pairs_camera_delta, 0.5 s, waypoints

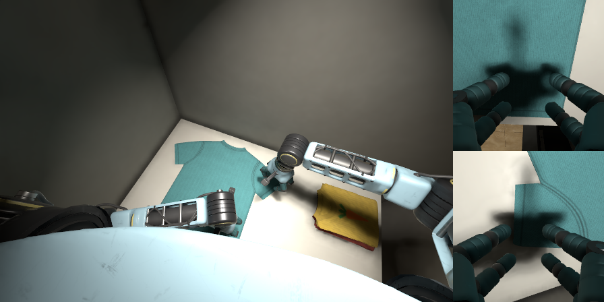R 179 108 665, 0 50 87, -65 -66 38, 32, tips 19 -26 130, 19 22 129, -19 22 129, -19 -22 129. L -12 245 599, 0 50 87, 93 31 -18, 41, tips 19 29 131, 19 -28 130, -19 -28 130, -19 27 130. Base. Camera 718, 0 -50 -87

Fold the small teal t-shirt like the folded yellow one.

R: position x=+1 y=+21 z=+36 rotation rx=+0.0 ry=+2.7 rz=+4.8 grip=+3 thumb thumb_x=+0 thumb_y=+0 thumb_z=+2 index index_x=+0 index_y=+2 index_z=+2 middle middle_x=+0 middle_y=+2 middle_z=+2 ring ring_x=+0 ring_y=-2 ring_z=+2 | L: position x=+19 y=+72 z=-5 rotation rx=+0.1 ry=+1.1 rz=+1.3 grip=-14 thumb thumb_x=+0 thumb_y=-5 thumb_z=+0 index index_x=+0 index_y=+6 index_z=+0 middle middle_x=+0 middle_y=+6 middle_z=+0 ring ring_x=+0 ring_y=-6 ring_z=+0 | base forward=+0 left=+0 turn_left=+0.0
